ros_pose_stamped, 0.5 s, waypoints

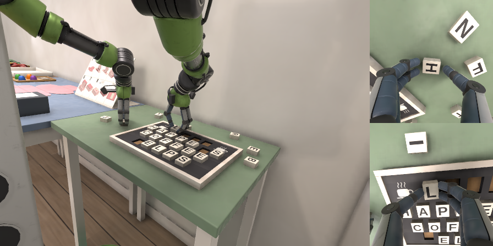R 400 48 37, 6 5 -100, 13 -99 -4, 25, tips 0 -22 145, 12 20 146, -12 20 146. L 296 253 28, -1 -2 -100, 50 86 -2, 45, tips 0 31 146, 12 -30 147, -12 -31 147. Base. Camera -89 -453 296, 69 65 -32, 71 -70 9
right_pose: {position: {x: 0.4003, y: 0.0481, z: 0.0369}, orientation: {x: -0.997, y: -0.065, z: -0.034, w: 0.023}}
right_gripper: {position: 0.0252}
right_thumb: {thumb_x: 0.0000, thumb_y: -0.0220, thumb_z: 0.1448}
right_index: {index_x: 0.0115, index_y: 0.0202, index_z: 0.1462}
right_middle: {middle_x: -0.0115, middle_y: 0.0204, middle_z: 0.1462}
left_pose: {position: {x: 0.2958, y: 0.2532, z: 0.0281}, orientation: {x: -0.261, y: -0.965, z: 0.009, w: 0.004}}
left_gripper: {position: 0.0448}
left_thumb: {thumb_x: 0.0000, thumb_y: 0.0314, thumb_z: 0.1458}
left_index: {index_x: 0.0115, index_y: -0.0304, index_z: 0.1467}
left_middle: {middle_x: -0.0115, middle_y: -0.0306, middle_z: 0.1466}
base: {forward: 0.0000, left: 0.0000, turn_left: 0.000}

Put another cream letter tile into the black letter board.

right_pose: {position: {x: 0.4013, y: 0.0504, z: 0.0314}, orientation: {x: -0.998, y: -0.066, z: -0.001, w: -0.022}}
right_gripper: {position: 0.0102}
right_thumb: {thumb_x: 0.0000, thumb_y: -0.0123, thumb_z: 0.1416}
right_index: {index_x: 0.0115, index_y: 0.0115, index_z: 0.1434}
right_middle: {middle_x: -0.0115, middle_y: 0.0116, middle_z: 0.1432}
left_pose: {position: {x: 0.2959, y: 0.2532, z: 0.0225}, orientation: {x: -0.261, y: -0.965, z: 0.009, w: 0.003}}
left_gripper: {position: 0.0447}
left_thumb: {thumb_x: 0.0000, thumb_y: 0.0313, thumb_z: 0.1458}
left_index: {index_x: 0.0115, index_y: -0.0299, index_z: 0.1467}
left_middle: {middle_x: -0.0115, middle_y: -0.0301, middle_z: 0.1466}
base: {forward: 0.0002, left: -0.0001, turn_left: 0.000}
